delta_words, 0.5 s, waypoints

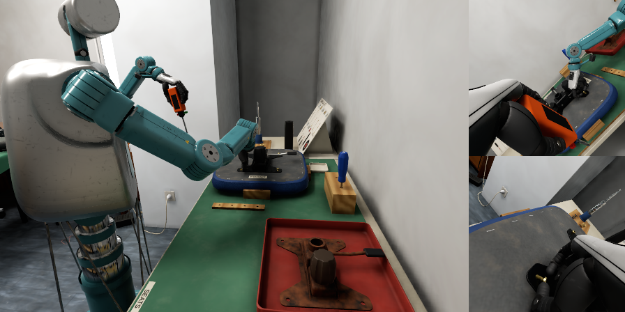R 21 417 1054, 2 100 0, -1 0 100, 6, tips 17 32 106, 18 63 108, 7 43 74. L -261 145 1226, 20 98 -6, -94 21 26, 36, tips 16 -22 124, 21 -72 126, 5 -73 125. Base. Camera 492, -2 32 95, 100 5 0

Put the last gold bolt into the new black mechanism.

R left 1 down 2 cw 1 close 1t500500500i500499500m500500500 L up 1 close 15t503470490i498524492m500507498 B500500500
